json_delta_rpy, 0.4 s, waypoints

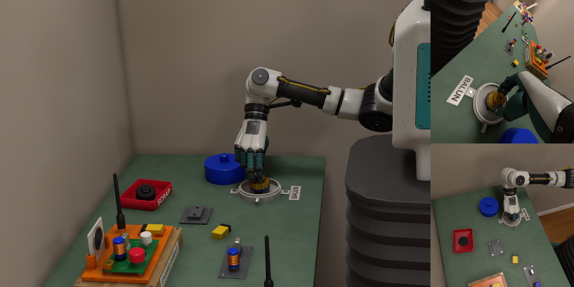R 405 -342 54, 1 0 -100, 4 100 0, 30, tips 15 24 124, 24 69 125, 7 69 125, -10 40 66, -21 39 59. Base. Camera 65 1303 827, 24 -89 -38, -97 -24 -6

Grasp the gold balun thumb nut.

{"arm": {"position": {"x": -0.6, "y": -0.1, "z": 0.2}, "rotation": {"roll": -0.1, "pitch": 0.2, "yaw": 0.2}, "grip": 0.24, "thumb": {"thumb_x": 0.0, "thumb_y": 1.2, "thumb_z": -0.2}, "index": {"index_x": -0.2, "index_y": -3.5, "index_z": -0.2}, "middle": {"middle_x": 0.0, "middle_y": -5.7, "middle_z": 0.0}, "ring": {"ring_x": 0.0, "ring_y": -1.0, "ring_z": -0.1}, "little": {"little_x": 0.0, "little_y": 0.0, "little_z": 1.0}}, "base": {"forward": 0.2, "left": -0.1, "turn_left": 0.0}}
